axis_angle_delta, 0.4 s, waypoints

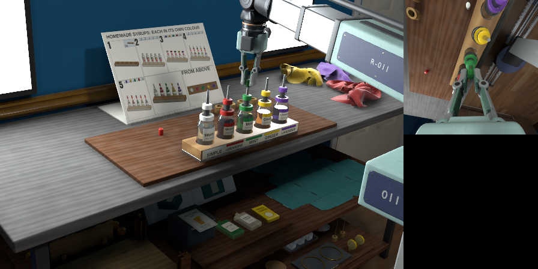R -61 -638 203, 0 0 -100, -39 92 0, 13. Base. Camera 900 277 588, -60 -69 -39, -77 64 5

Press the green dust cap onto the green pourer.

position: 0.0 0.0 -0.7; gripper: 0.0
